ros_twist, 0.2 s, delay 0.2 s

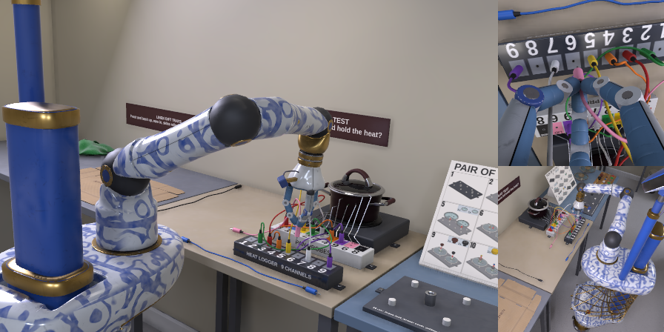R 352 -304 136, 0 11 -99, 72 69 8, 2, tips 0 -9 147, 7 4 147, -8 3 146. Base. Camera -822 -814 590, 84 48 -24, 50 -87 4

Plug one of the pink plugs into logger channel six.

twist: {linear: {x: -0.003, y: 0.003, z: -0.031}, angular: {x: -0.02, y: -0.12, z: 0.09}}
gripper: {position: 0.000}
thumb: {thumb_x: 0.000, thumb_y: 0.000, thumb_z: 0.000}
index: {index_x: 0.000, index_y: 0.000, index_z: 0.000}
middle: {middle_x: 0.000, middle_y: 0.000, middle_z: 0.000}
cmd_vel: {linear: {x: 0.000, y: 0.000}, angular: {z: 0.00}}
